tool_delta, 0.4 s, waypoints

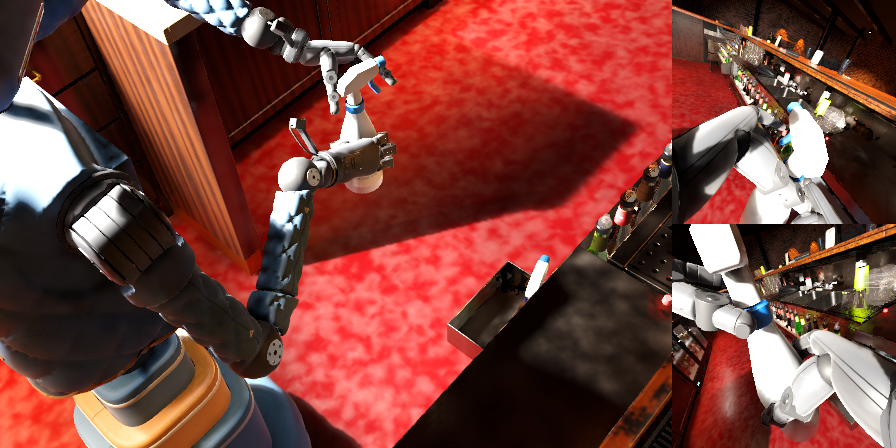R -68 1032 1022, -2 59 81, 100 0 3, 72, tips 17 -1 124, 27 87 125, 6 89 125, -16 87 121. L -55 916 1035, 42 57 -71, -86 0 -51, 71, tips 17 13 122, 29 -105 124, 6 -44 75, -13 -40 66. Camera 1626, -9 78 62, 99 11 0

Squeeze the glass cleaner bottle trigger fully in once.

R501500499500500500485t503529499i499483499m500491500r500496500 L499501498500500500499t500500500i500499500m500500500r500500500
